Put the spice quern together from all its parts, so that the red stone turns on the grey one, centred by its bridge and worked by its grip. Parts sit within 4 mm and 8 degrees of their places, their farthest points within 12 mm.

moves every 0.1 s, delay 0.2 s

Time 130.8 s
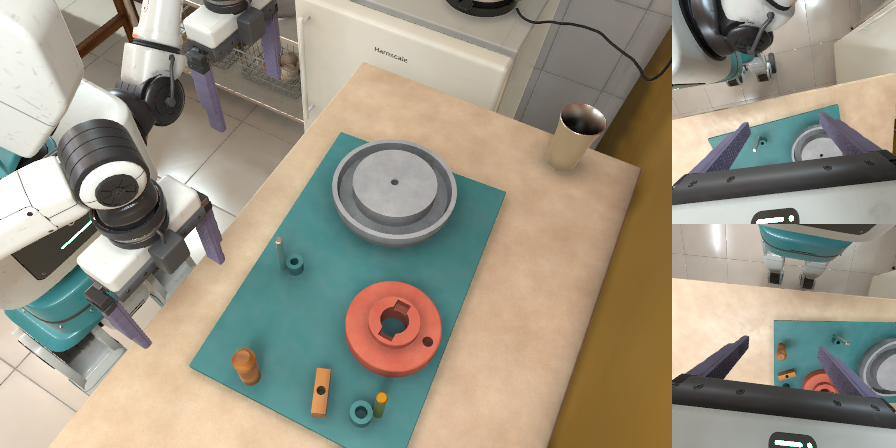C557 R449655323500600500555500583128e385602286 L465648404500600500555500583128e438605470

hold
R498500498
R494500494
R487500488
R479500481
R472500475e471502478
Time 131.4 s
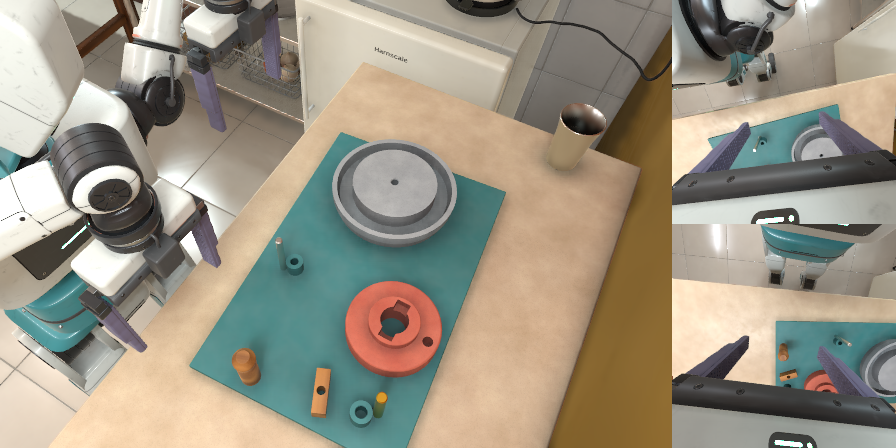C557 R446656320500600500555500583128e382602283 L465648404500600500555500583128e438605470

R466500470e465504476
R463500467e462508475
R462500466e462511476
R463499467e463513479
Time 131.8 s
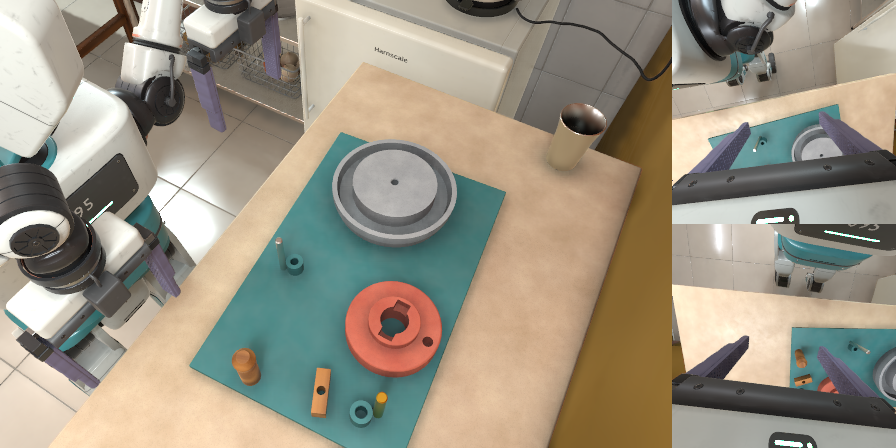C557 R434656309501600500555500583128e371603275 L465648404500600500555500583128e438605470

R466500468e466515482
R471500473e472514486
R478500480e480511490
R485500487
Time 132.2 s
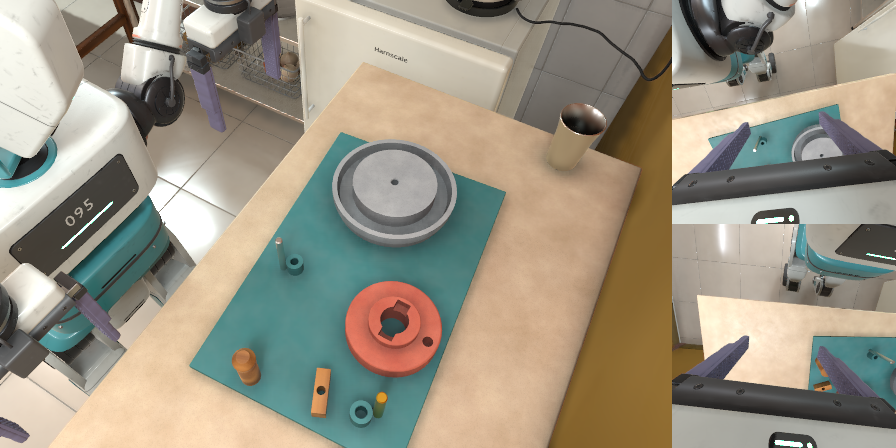C557 R418656294501600500555499583128e354609265 L465648404500600500555500583128e438605470

R492500492
R496499496
hold
hold
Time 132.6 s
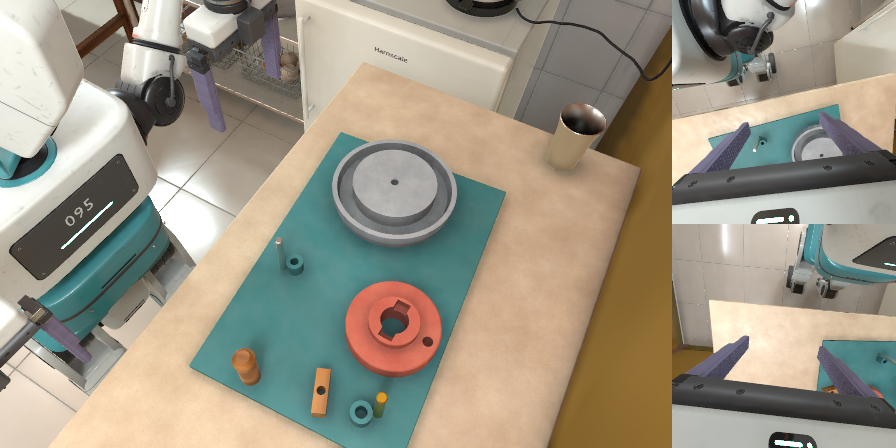C557 R412655289500600500555500583128e347613262 L465648404500600500555500583128e438605470

hold
hold
L501500501499499500500
L502500503498497500500
L503500505497494501500
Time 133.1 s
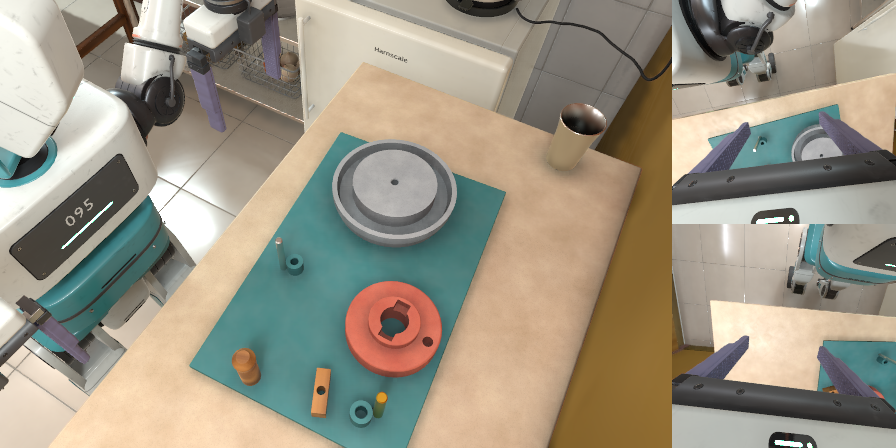C557 R412655289500600500555500583128e347613262 L465648404500600500555500583128e438605470

L503500507496492501500
L504500509495491501500e495510513
L505501510493489502500e495513515
L506502510492488503500e496516516
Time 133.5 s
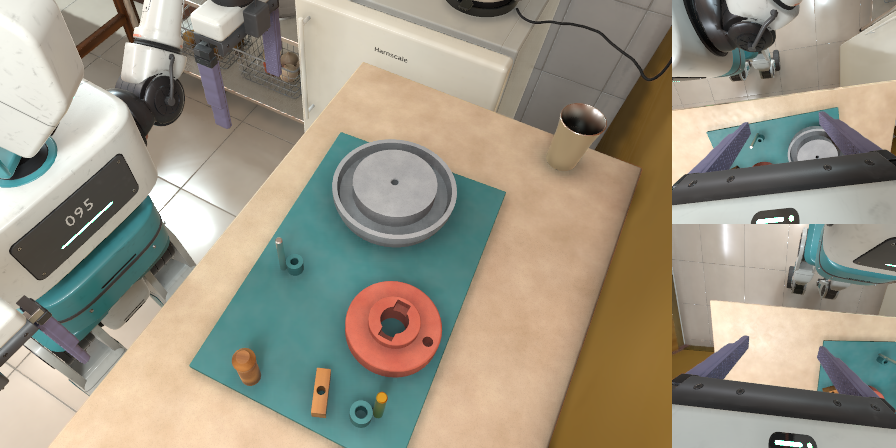C557 R412655289500600500555500583128e347613262 L466648406499600495548505587128e438608474

L506504511492487504500e498520517
L506505511491485505500e499523518
R500500500 L507506511490485506500e500525519
L507508510490485507500
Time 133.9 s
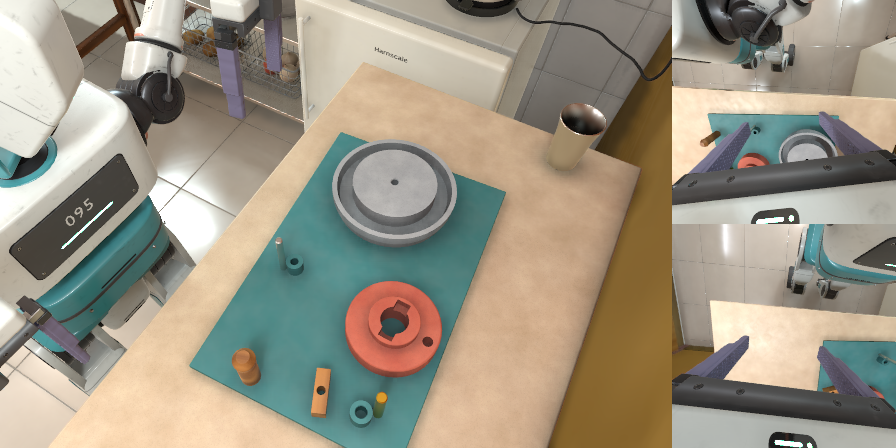C557 R412655289500600500555500583128e347613262 L469649411497598483531517594128e436615481

L507510507490485509500
L506511504490486510500e507532514
L506512501490487511500e510534512
L506513498491488512500e513534509
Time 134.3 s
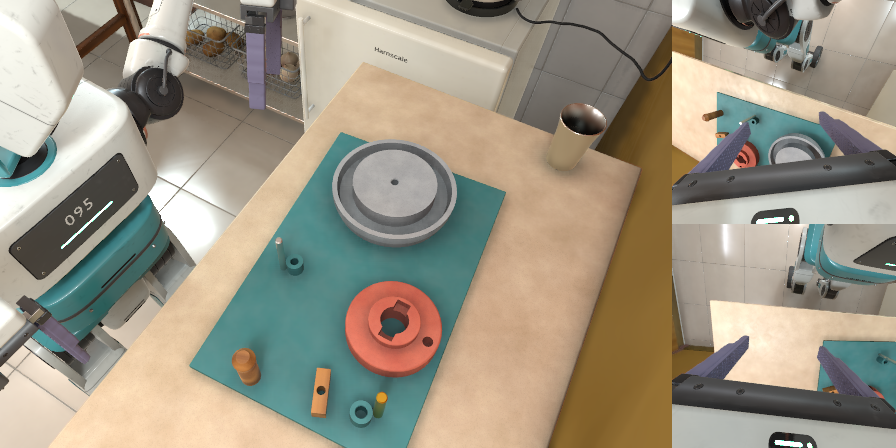C557 R412655289500600500555500583128e347613262 L472654415490593463502537593128e438632491

L505513494492489513500e517533505
L504514489493491514500e519532502
L502513485495493515500e523530498
L501512482497495515500e526529495
